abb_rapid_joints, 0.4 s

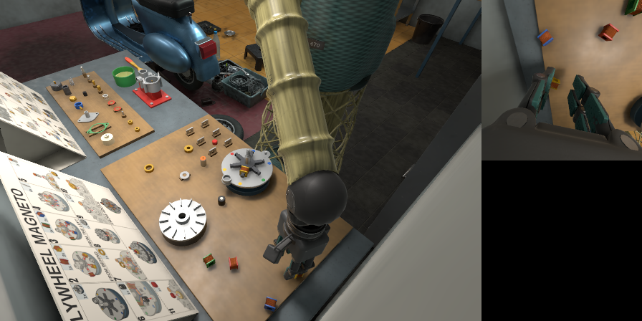R joints 118 -15 31 66 -25 -56 82, 838 197 80, -1 0 -100, -64 -77 1, 36. Torso joints 682. Base. Camera 1115 208 655, -60 -30 -74, -48 88 3
MoveAbsJ [118.1,-14.7,30.9,66.4,-25.1,-55.7,82.3], vmax, fine, tool0;
g_MoveTo 36.2;
Set_torso [682.2];
Set_base [0.0,0.0,0.0];

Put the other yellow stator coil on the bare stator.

MoveAbsJ [117.2,-15.5,30.2,65.6,-25.0,-54.5,83.5], vmax, fine, tool0;
Set_base [0.2,0.0,0.0];
